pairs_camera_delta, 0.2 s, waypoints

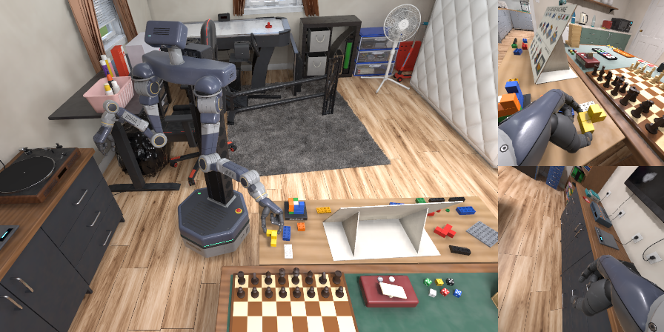R -744 -77 1504, 6 77 64, -53 57 -63, 16, tips 15 25 124, 15 69 125, 7 43 74, -10 40 66, -21 39 60. L 96 268 1173, -8 99 -8, -98 -7 16, 24, tips 15 -20 124, 15 -74 125, 6 -44 68, -10 -40 60, -21 -40 54. Base. Camera 1021, -5 -77 -64

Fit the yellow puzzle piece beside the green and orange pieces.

R: position x=+0 y=+0 z=+0 grip=+1 thumb thumb_x=+0 thumb_y=+0 thumb_z=+0 index index_x=+0 index_y=+0 index_z=+0 middle middle_x=+0 middle_y=+0 middle_z=+0 little little_x=+0 little_y=+0 little_z=+0 | L: position x=-1 y=-10 z=-7 rotation rx=+0.0 ry=-0.1 rz=+0.1 grip=-15 thumb thumb_x=+1 thumb_y=-10 thumb_z=-2 index index_x=+1 index_y=+11 index_z=-2 middle middle_x=+0 middle_y=+0 middle_z=-2 ring ring_x=+0 ring_y=-1 ring_z=-2 little little_x=+0 little_y=+0 little_z=-1 | base forward=+0 left=+0 turn_left=+0.0
